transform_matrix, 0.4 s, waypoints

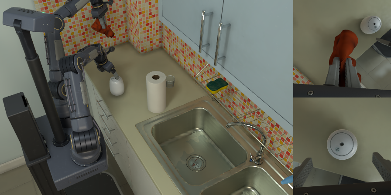R 373 276 171, 32 12 -94, 34 -94 0, 109. L 437 459 385, 12 -11 -99, -75 -66 -2, 9. Base. Camera -69 -1154 1339, 31 66 -68, 89 -46 -4
right matrix: 0.882 0.342 0.323 0.373 0.320 -0.940 0.119 0.276 0.345 -0.002 -0.939 0.171; gripper: 0.109
left matrix: 0.651 -0.750 0.119 0.437 -0.742 -0.661 -0.109 0.459 0.160 -0.017 -0.987 0.385; gripper: 0.009
base: 0.000 0.000 0.000

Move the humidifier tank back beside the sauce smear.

right matrix: 0.884 0.342 0.319 0.407 0.319 -0.940 0.123 0.287 0.342 -0.007 -0.940 0.084
left matrix: 0.654 -0.747 0.119 0.437 -0.739 -0.665 -0.108 0.459 0.160 -0.017 -0.987 0.385; gripper: 0.005
